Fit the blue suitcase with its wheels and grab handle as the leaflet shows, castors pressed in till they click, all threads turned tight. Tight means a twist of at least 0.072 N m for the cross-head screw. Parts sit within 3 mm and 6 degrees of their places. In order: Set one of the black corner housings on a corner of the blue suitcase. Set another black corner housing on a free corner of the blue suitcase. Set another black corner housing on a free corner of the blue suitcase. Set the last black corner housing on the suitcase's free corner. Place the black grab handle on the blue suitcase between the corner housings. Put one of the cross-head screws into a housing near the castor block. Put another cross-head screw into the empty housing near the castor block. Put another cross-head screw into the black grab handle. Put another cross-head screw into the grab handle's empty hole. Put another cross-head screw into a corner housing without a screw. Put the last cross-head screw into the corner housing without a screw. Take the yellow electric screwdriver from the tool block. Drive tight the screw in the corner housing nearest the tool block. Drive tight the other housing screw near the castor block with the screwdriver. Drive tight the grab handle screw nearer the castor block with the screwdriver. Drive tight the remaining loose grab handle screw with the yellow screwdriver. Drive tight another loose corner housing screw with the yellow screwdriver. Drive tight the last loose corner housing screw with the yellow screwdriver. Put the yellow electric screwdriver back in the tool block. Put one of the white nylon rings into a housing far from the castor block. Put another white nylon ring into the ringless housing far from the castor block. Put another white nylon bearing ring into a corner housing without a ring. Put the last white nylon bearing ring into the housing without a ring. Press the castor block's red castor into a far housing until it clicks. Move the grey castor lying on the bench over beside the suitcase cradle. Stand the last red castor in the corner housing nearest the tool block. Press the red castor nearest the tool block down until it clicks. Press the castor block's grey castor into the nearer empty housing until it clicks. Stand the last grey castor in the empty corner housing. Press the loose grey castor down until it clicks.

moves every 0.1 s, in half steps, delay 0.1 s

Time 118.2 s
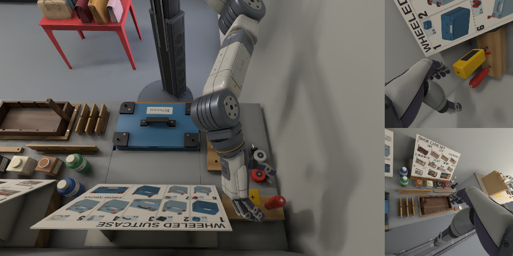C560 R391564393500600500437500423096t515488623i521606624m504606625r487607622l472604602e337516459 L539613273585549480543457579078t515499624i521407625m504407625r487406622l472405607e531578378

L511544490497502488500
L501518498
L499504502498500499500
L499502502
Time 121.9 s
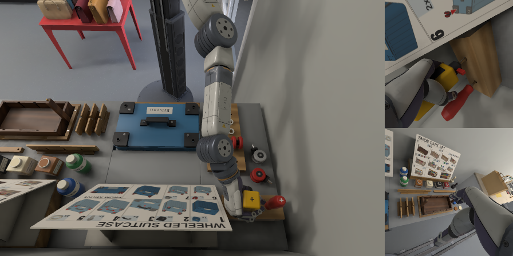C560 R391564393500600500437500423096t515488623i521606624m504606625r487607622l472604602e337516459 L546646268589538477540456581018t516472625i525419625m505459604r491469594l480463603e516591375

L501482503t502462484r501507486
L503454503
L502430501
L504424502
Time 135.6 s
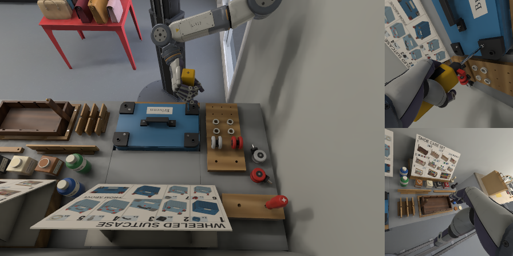C560 R391564393500600500437500423096t515488623i521606624m504606625r487607622l472604602e337516459 L506638363587540472544460580012t515469622i526422626m505461603r491469591l480465601e551579402

hold
L500510500
hold
hold
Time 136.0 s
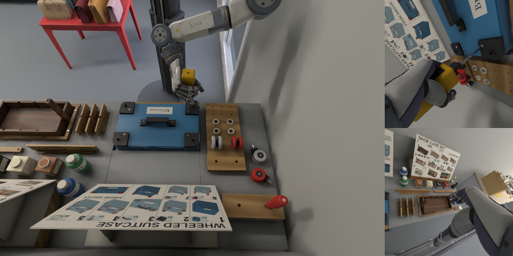C560 R391564393500600500437500423096t515488623i521606624m504606625r487607622l472604602e337516459 L506638363587540472544460580012t515469622i526422626m505461603r491469591l480465601e551579403

L499510502
hold
hold
L499510502
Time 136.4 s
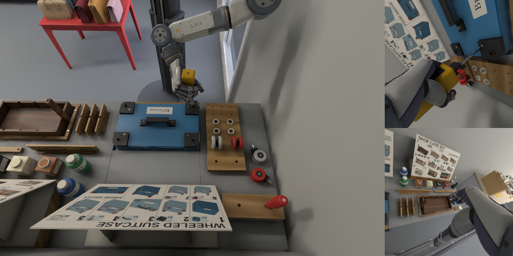C560 R391564393500600500437500423096t515488623i521606624m504606625r487607622l472604602e337516459 L506638363587540472544460580012t515469622i526422626m505461603r491469591l480465601e551579403

hold
L502510501
hold
L499510502
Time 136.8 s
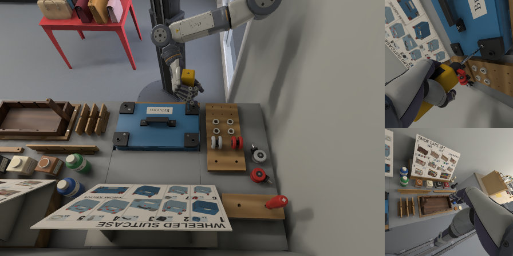C560 R391564394500600500437500423096t515488623i521606624m504606625r487607622l472604602e337516459 L506639363587540472544460580012t515469622i526422626m505461603r491469591l480465601e551579403

L499510502
hold
hold
hold
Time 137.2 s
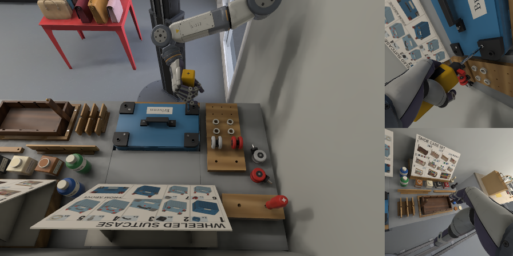C560 R391564394500600500437500423096t515488623i521606624m504606625r487607622l472604602e337516459 L506639363587541472544460580012t515469622i526422626m505461603r491470591l480465601e551579403

hold
hold
L500502500
L500496500e502484492
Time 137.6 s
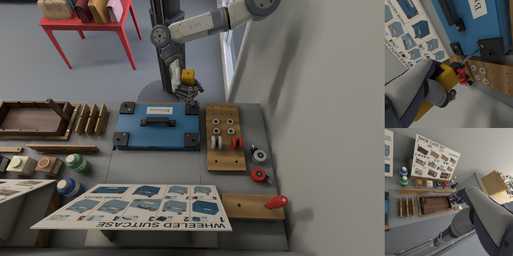C560 R391564394500600500437500423096t515488623i521606624m504606625r487607622l472604602e337516459 L506639363588540474543460581012t516468622i525422626m505461603r491470590l480465601e551580403

L500494500500500500500e499490493
L499494502500496500500
L498492504499494502500
L498492504501494503500
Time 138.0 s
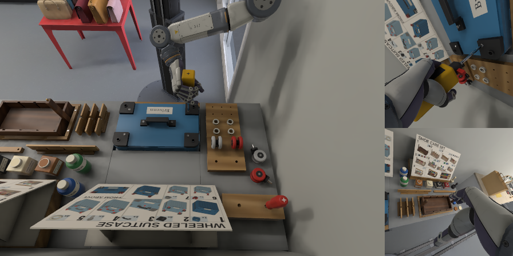C560 R391564393500600500437500423096t515488623i521606624m504606625r487607622l472604602e337516459 L506639363588540476541459582011t516468622i526422626m505461603r491470591l480465601e551580402

L498492504
L500492500
hold
hold
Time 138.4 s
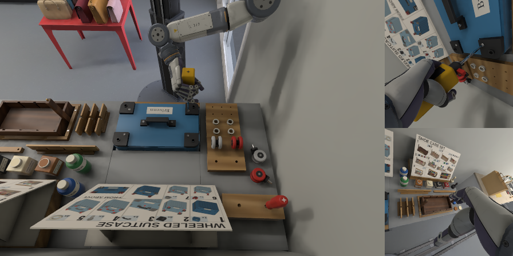C560 R391564393500600500437500423096t515488623i521606624m504606625r487607622l472604602e337516459 L506637364589540478539459583012t516468622i526422626m505461603r491470590l480465601e551580402

hold
hold
hold
L500496500
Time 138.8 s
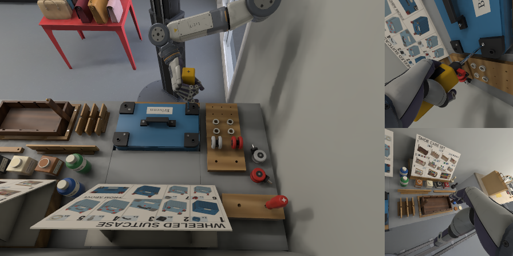C560 R391564393500600500437500423096t515488623i521606624m504606625r487607622l472604602e337516459 L507637363589540478539459583012t516468622i526422626m505461603r491470590l480465601e551580402

L495492496
L477482478500508500500
L453474459499516502500
L438478443499522502500
